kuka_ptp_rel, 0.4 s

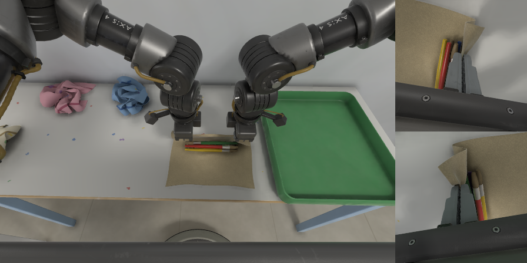R joints 107 14 -119 120 -63 -6 103, 461 -125 70, 16 0 -99, -99 2 -16, 2. L joints 107 1 -117 111 -62 -2 106, 463 35 70, 16 -1 -99, 99 -2 16, 2. Torso joints 645. Base. Head 0 55. Camera 122 0 570, 57 0 -82, 0 -100 0

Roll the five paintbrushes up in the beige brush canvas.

R: PTP_REL {A1 -1.22, A2 -2.30, A3 -0.91, A4 5.64, A5 -1.67, A6 -6.95, A7 7.51}
R: GRIP(2.9)
L: PTP_REL {A1 -1.03, A2 -1.65, A3 -0.47, A4 5.61, A5 -1.28, A6 -6.52, A7 6.75}
L: GRIP(2.9)
